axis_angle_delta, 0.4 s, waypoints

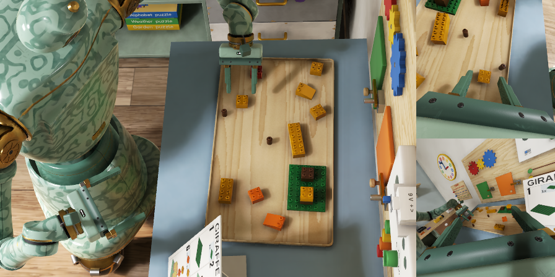R 442 -178 979, 48 88 -7, 86 -48 -17, 110. L 444 290 776, 28 -54 -80, -89 -45 -1, 57. Base. Camera 1046 -554 2356, -33 37 -87, 84 53 -10

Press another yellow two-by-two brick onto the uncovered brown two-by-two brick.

right position: 0.0 0.0 0.0
left position: 0.6 -1.0 -1.9; gripper: 4.7
base: 0.0 0.0 0.0
